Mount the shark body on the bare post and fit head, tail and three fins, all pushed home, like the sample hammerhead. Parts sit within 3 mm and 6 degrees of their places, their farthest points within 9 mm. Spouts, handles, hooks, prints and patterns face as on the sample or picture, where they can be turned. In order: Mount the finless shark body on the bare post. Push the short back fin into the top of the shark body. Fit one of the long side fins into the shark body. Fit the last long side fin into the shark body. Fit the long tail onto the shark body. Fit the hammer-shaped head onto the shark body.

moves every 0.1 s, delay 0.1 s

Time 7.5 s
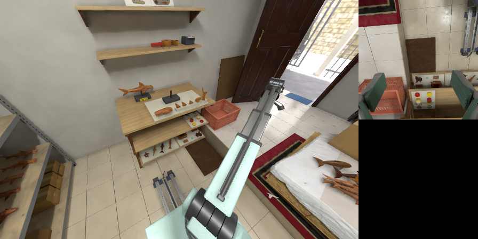C541 R640633413504600499410503457096e623582395

hold
R500501500
Re500500500
Re499499500
Re499498500
Re499498499
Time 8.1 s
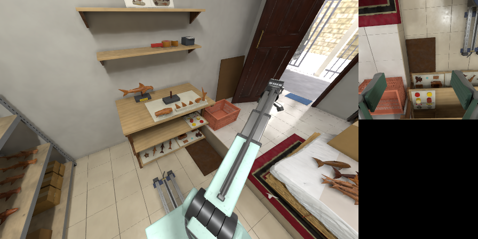C541 R640635413504600498410503457096e623584395

R500499500e500497499
hold
hold
hold
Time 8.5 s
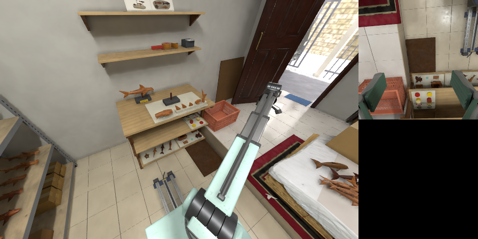C541 R640640413504600499410503457096e623588395

R500500500
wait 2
B501500500
B507500500
B517500500
B528500499
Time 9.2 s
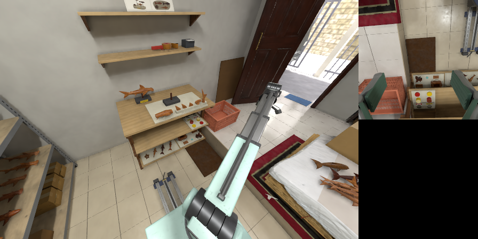C541 R640640413504600499410503457096e623588395

B537500499
B545499499
B552499499
B558500499
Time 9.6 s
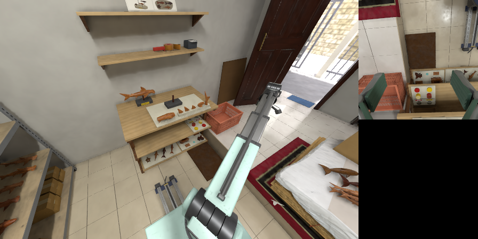C541 R640640413504600499410503457096e624588393

B562500499
B566500498
B568500498
B568500499
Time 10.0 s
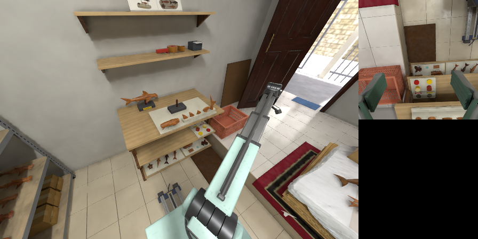C541 R640640413504600499410503457096e624588392

B567500499
B564500498
B560500498
B555500499
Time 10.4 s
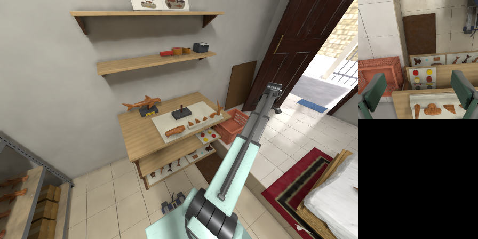C541 R640640413504600498410503457096e624588392

B549500499
B541500499
B532500500
B522500500
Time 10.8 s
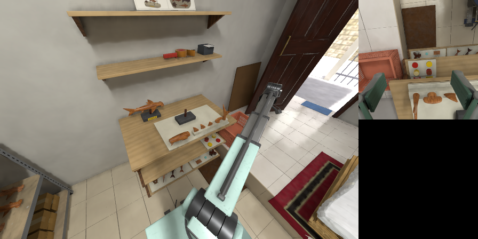C541 R640640413504600498410503457096e624588393

B513500500
hold
hold
hold
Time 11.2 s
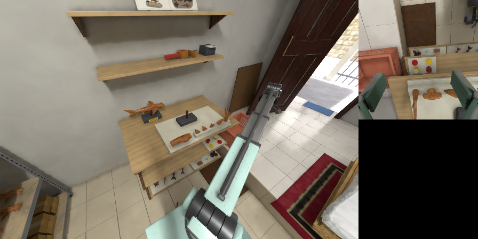C541 R640640413504600498410503457096e623588395

hold
hold
R490503499500497499488
R479507499500494497500
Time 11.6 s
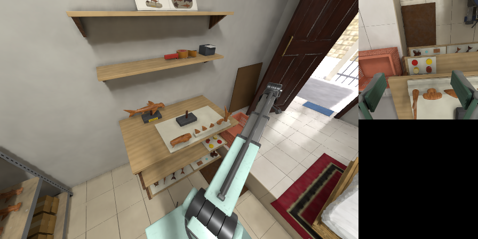C541 R640640413504600499410503456096e623588395

R461512498499490495500
R449515498499486494500
R441518497499484493500
R438518496499482493500
